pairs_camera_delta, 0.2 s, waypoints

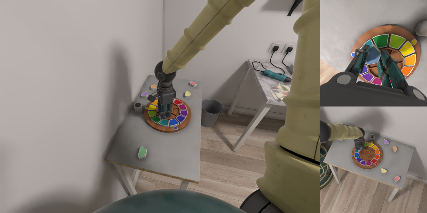R 21 28 718, 0 72 69, -31 -66 69, 33. Base. Camera 608, 0 -71 -70

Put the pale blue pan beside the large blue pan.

position x=+26 y=-11 z=+15 rotation rx=+0.2 ry=+0.4 rz=+0.0 grip=-10 | base forward=+0 left=+0 turn_left=+0.0
